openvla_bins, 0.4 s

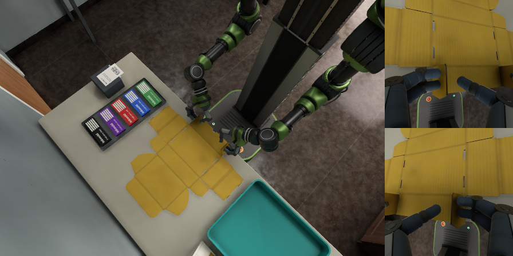R 22 -35 1162, -17 76 62, -77 -50 40, 27, tips 0 -22 129, 12 22 130, -12 22 131. L 142 82 1125, -53 41 74, -58 -81 3, 27, tips 0 23 130, 12 -21 131, -12 -21 131. Base. Camera 1943, 2 -33 -94

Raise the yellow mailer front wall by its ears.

116 122 134 121 98 155 54 128 128 128 128 128 128 128 128 128 136 141 128 90 116 115 54 128 128 128 128 128 128 128 128 128 128 128 128
